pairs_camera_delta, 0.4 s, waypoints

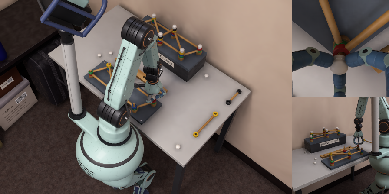R 42 5 1787, 4 59 81, 46 -73 51, 18, tips 0 -19 131, 14 8 132, -15 7 132. Base. Camera 1576, -1 -55 -83

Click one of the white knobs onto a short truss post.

position x=+0 y=+3 z=+8 grip=-15 thumb thumb_x=+0 thumb_y=+10 thumb_z=-6 index index_x=-19 index_y=-8 index_z=-16 middle middle_x=+15 middle_y=-10 middle_z=-12 | base forward=-1 left=+0 turn_left=+0.0
